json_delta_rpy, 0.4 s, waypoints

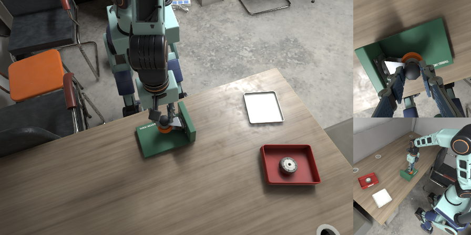R 477 13 100, 0 0 -100, 0 -100 0, 30. Base. Camera 798 1 693, -47 8 -88, 25 97 -5

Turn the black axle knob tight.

{"arm": {"position": {"x": 0.0, "y": -0.1, "z": -1.0}, "grip": 0.29}, "base": {"forward": -0.1, "left": -0.1, "turn_left": 0.0}}
